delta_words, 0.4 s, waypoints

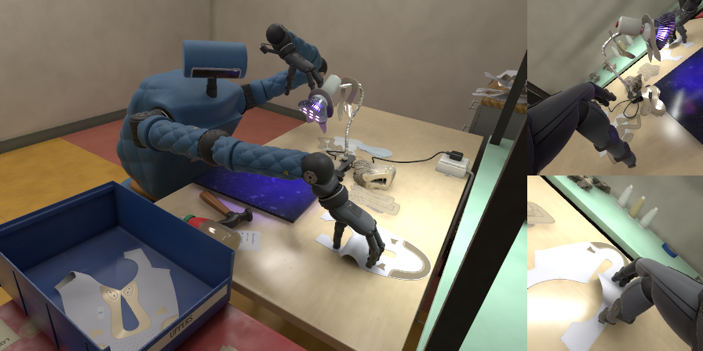R 255 543 688, 4 100 4, 93 -2 -37, 65, tips 20 10 126, 28 92 127, 6 92 126, -16 90 124. L 164 354 1288, 14 99 -10, -82 17 54, 96, tips 17 13 122, 29 -106 123, 6 -107 125, -18 -107 121. Camera 562, 4 47 88, 100 -9 0

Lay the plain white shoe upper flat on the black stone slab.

R right 2 down 8 near 2 tipaway 0 close 61t505537494i497474500m500474496r502473496 L right 1 down 1 near 1 tipaway 0
